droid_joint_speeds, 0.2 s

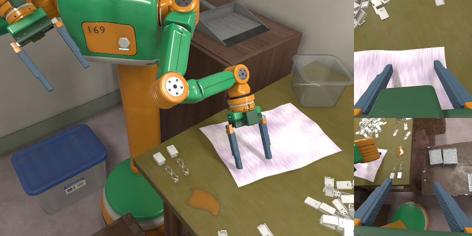R joints 71 50 -28 142 -79 90 52, 291 -50 994, 31 60 -73, 66 -70 -29, 80. L joints 64 -8 120 133 -11 -95 -103, 260 399 745, 54 31 -78, 50 -87 0, 80. Torso joints 701. Camera 806 262 1370, -73 -10 -67, -14 99 1

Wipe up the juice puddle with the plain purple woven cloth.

[0.00, 0.00, 0.00, 0.00, 0.00, 0.00, 0.00, 0.00, -0.05, -0.02, 0.07, -0.09, 0.09, 0.08, -0.01, 0.00, 0.000]
